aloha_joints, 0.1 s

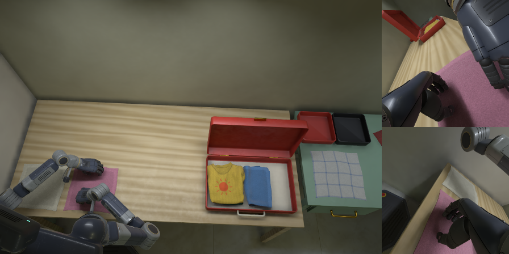R joints 76 35 -116 113 53 -65 -38, 302 -49 803, 0 0 -100, 15 99 0, 39, tips 15 20 124, 21 74 125, 4 74 125, -13 75 122, -27 77 109. L joints 13 42 -63 71 64 -66 -49, 462 -62 803, 0 0 -100, -3 100 0, 40, tips 15 -19 125, 21 -74 125, 4 -75 126, -13 -75 121, -27 -77 110. Torso joints 588. Base. Camera -105 -547 2450, 46 -3 -89, -1 -100 3
[0.227, 0.741, -1.102, 1.236, 1.121, -1.160, -0.850, 0.42, 0.015, -0.019, 0.125, 0.021, -0.074, 0.125, 0.004, -0.075, 0.126, -0.013, -0.075, 0.121, -0.027, -0.077, 0.110, 1.333, 0.611, -2.026, 1.973, 0.923, -1.130, -0.665, 0.41, 0.015, 0.020, 0.124, 0.021, 0.074, 0.125, 0.004, 0.074, 0.125, -0.013, 0.075, 0.122, -0.027, 0.077, 0.109, 0.588, 0.000, 0.000, 0.000]

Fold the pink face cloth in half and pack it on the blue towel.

[0.226, 0.738, -1.103, 1.230, 1.121, -1.155, -0.856, 0.42, 0.015, -0.019, 0.125, 0.021, -0.074, 0.125, 0.004, -0.075, 0.126, -0.013, -0.075, 0.121, -0.027, -0.077, 0.110, 1.335, 0.611, -2.031, 1.967, 0.922, -1.124, -0.668, 0.41, 0.015, 0.019, 0.124, 0.021, 0.075, 0.125, 0.004, 0.074, 0.125, -0.013, 0.075, 0.122, -0.027, 0.077, 0.109, 0.588, 0.000, 0.000, 0.000]
